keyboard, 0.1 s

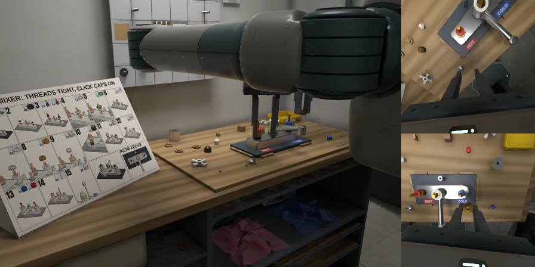R 352 266 1141, 0 100 0, 90 0 44, 29. L 185 290 946, 0 100 0, 100 0 -6, 41. Base. Camera 398, 0 29 96, 100 0 0

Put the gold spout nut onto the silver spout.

R> a21 r6 s6 q8 x10 L> a3 f3 s5 e1
